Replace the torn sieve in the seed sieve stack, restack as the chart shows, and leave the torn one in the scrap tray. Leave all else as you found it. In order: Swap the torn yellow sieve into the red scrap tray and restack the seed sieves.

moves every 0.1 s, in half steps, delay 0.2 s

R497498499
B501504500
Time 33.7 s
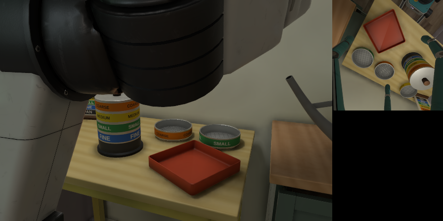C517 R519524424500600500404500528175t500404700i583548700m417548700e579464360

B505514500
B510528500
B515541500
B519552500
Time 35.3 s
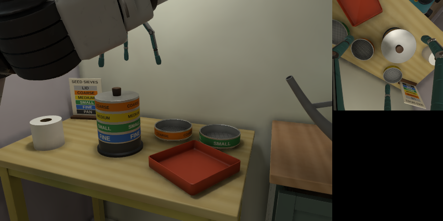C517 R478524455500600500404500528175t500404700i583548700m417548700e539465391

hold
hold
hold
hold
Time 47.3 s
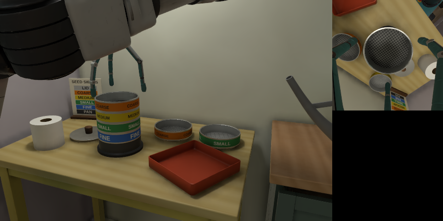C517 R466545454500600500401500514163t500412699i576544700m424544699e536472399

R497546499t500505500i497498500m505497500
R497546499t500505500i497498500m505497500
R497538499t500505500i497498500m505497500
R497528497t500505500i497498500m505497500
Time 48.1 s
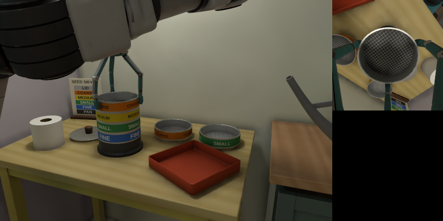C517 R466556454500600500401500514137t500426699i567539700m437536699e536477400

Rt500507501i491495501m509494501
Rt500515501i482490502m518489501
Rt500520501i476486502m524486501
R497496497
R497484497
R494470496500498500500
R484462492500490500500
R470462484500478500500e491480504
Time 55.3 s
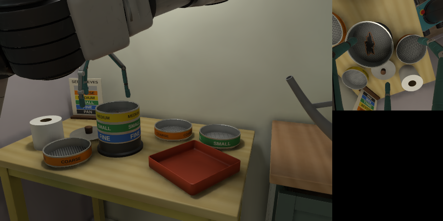C517 R456551449500600500401500484163t500412699i576544699m424544700e533474404

R544512523500538500500
R533516517500530500500
R519514509
hold
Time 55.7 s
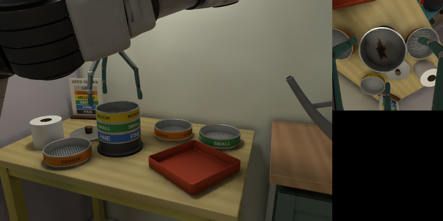C517 R464552453499600500400499508163t500412699i576544699m424544700e536476400

R500500500501502497500
hold
hold
R497498499500500500500
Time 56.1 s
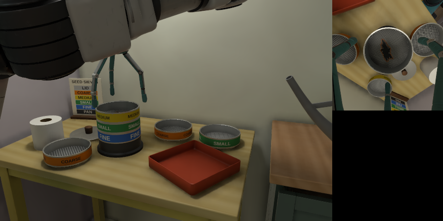C517 R466554454500600500401500514163t500412699i576544699m424544700e536476400

R497508499t500506500i494497500m504497500e503500497
R497524497
R497538497t500506500i494497500m504498500
R495546498t500506500i495497500m504498500
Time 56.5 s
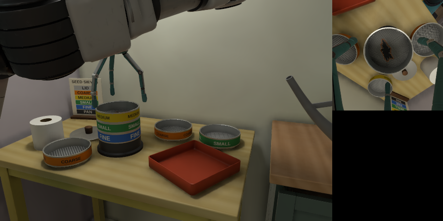C517 R466555454500600500401500514156t500416699i572542699m427542700e536476400

R497544499t500506500i495497500m504498500
R497534499t500506500i494497500m504498500
R497522499t500506500i494497500m504498500
Rt500501500i499499501m504498500
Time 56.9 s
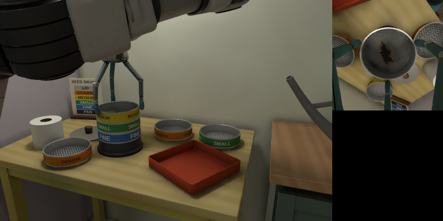C517 R466562454500600500401500514142t500424699i566538699m432539700e536479401

Rm504498500
Ri500499501m504497500
Rt500502500m501499500
Rt500509501i490494501m508495501
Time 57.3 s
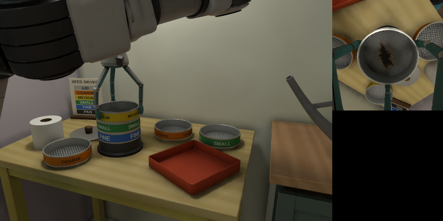C517 R466564454500600500401500514138t500425699i566538699m436537699e536480402

Rt500516502i481489502m517490502
Rt500520501i475485501m525486501
R497490499
R499476498t500519501
R510468492
R527468480t500518501
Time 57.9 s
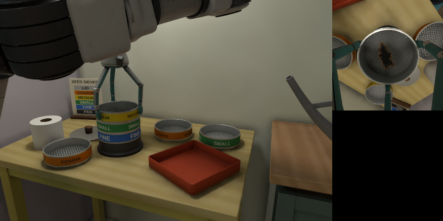C517 R466564454500600500401500514133t500428699i564538699m438537700e537480401

R551476466
R577480451
R596484439
R606488432e568514383
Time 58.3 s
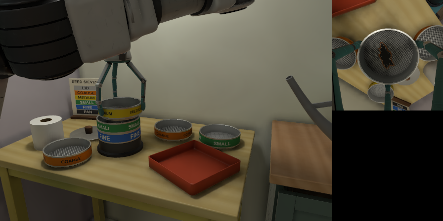C517 R472560451500600500401500514133t500428699i564538699m438537700e542479394

R609490429500498500500
R611492428
R611494428
R612496430
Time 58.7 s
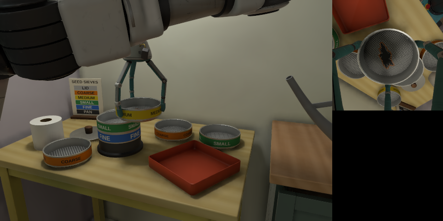C517 R490558440499600500401499513133t500428699i564538699m438537700e553482374

R610502431
R610512431
R604526431
R597544436
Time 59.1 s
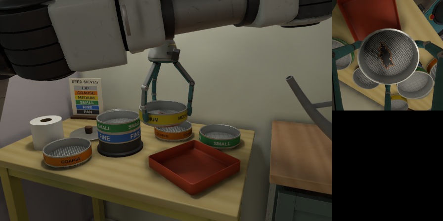C517 R509558429499600501401499513133t500428699i564538699m438537700e559489352

R582560447499498498500
R561574460
R539574475
R518564486499500498500
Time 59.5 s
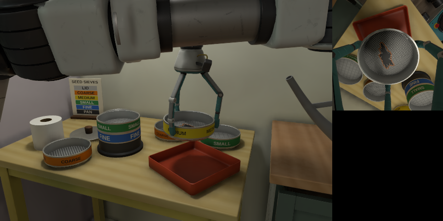C517 R525567418499600500401499512133t500428699i564538699m438537700e560496335

R506546493
hold
hold
Ri475485501m525487501
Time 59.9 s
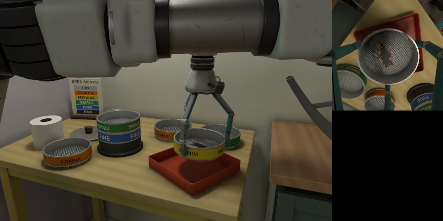C517 R529577416500600500401500512133t500428699i564538699m438537700e560499333

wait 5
R497494499
hold
hold
R497516499
R499536498
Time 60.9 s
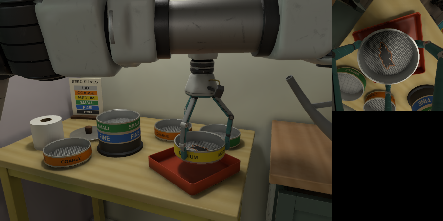C517 R529578416500600500401500512133t500428699i564538699m438537700e560499333

R498552496
R499552498e502502504
R497542497
R497528499
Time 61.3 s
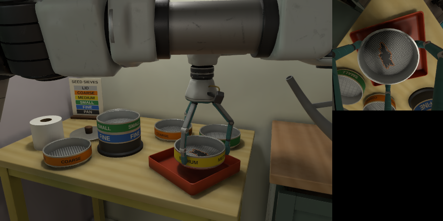C517 R529584416500600500401500512133t500428699i564538699m438537700e560500334

hold
hold
R497498499
hold
